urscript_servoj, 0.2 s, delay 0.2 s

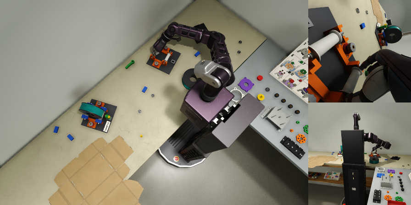R joints 47 48 -54 84 100 -63 -100, 523 -166 60, 42 15 -89, -32 95 1, 36, tips 12 6 105, 13 71 106, 5 38 53, -9 36 47, -18 35 43. Torso joints 692. Base. Camera -3 358 1305, 21 -20 -96, -70 -71 -1
servoj([0.8245, 0.8357, -0.9355, 1.4647, 1.7535, -1.0944, -1.7438])
rq_move(141)
set_thumb([0.012, 0.006, 0.105])
set_index([0.013, 0.071, 0.106])
set_middle([0.005, 0.038, 0.053])
set_ring([-0.009, 0.036, 0.047])
set_little([-0.018, 0.035, 0.043])
set_torso([0.692])
set_base([0.000, 0.000, 0.0000])

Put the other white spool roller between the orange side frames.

rq_move(108)
set_thumb([0.012, -0.001, 0.105])
set_index([0.013, 0.080, 0.105])
set_middle([0.005, 0.038, 0.058])
set_ring([-0.009, 0.035, 0.050])
set_little([-0.018, 0.034, 0.046])
set_base([0.000, 0.000, 0.0001])
